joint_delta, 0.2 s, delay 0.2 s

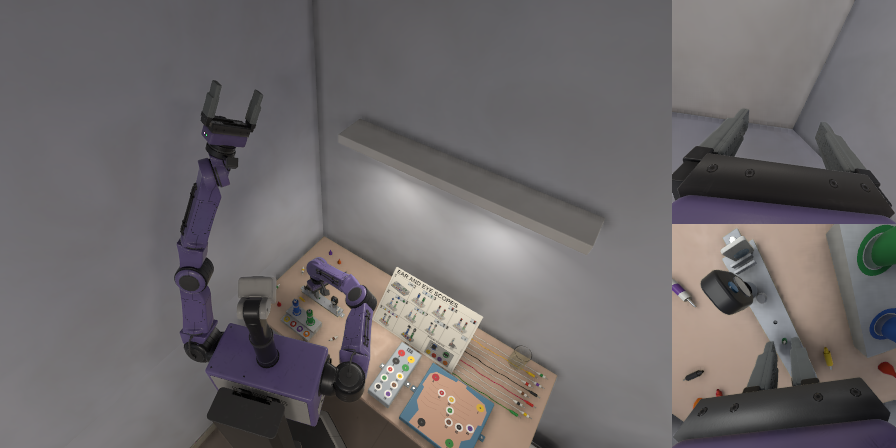R joints 93 0 57 60 -49 -75 24, 560 10 45, 0 0 -100, -79 62 0, 22. L joints 165 5 77 25 63 2 -15, 341 88 1160, 36 -32 87, 69 -54 -48, 94. Torso joints 743. Base. Camera -369 -332 1577, 66 18 -73, 26 -97 -1

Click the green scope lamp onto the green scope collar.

R487494495489494509492500 L500500498500502500501500 B500500500
